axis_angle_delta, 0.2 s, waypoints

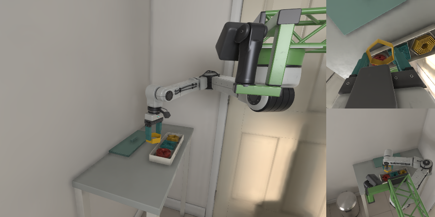R 786 -72 92, 1 1 -100, -27 -96 -1, 72. Camera 509 640 434, 30 -92 -25, -95 -32 4

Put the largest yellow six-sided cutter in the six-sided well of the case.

position: -2.3 -4.8 0.0; rotation: -0.05 0.09 -0.99 4.0; gripper: 7.0
